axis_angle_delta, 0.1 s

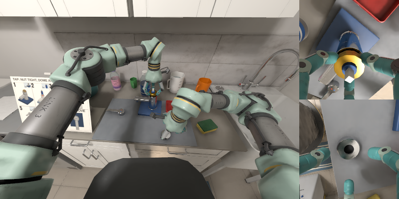R 367 -99 95, 21 8 -98, 75 -65 11, 67, tips 0 -42 146, 36 20 147, -36 20 147. L 582 -31 159, 0 1 -100, -53 -85 -1, 40, tips 0 28 145, 24 -13 146, -25 -14 146. Base. Head -1 42. Camera 111 -2 530, 74 -1 -68, -2 -100 0

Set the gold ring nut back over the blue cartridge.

right position: 0.0 0.0 0.0; gripper: 6.7; thumb: 0.0 0.0 0.0; index: 0.0 0.0 0.0; middle: 0.0 0.0 0.0
left position: -0.1 0.0 0.1; rotation: -0.01 0.00 -1.00 38.0; gripper: 2.5; thumb: -0.1 -2.4 -1.2; index: -2.6 1.7 -1.5; middle: 2.9 2.0 -1.8
base: 0.0 0.0 0.0
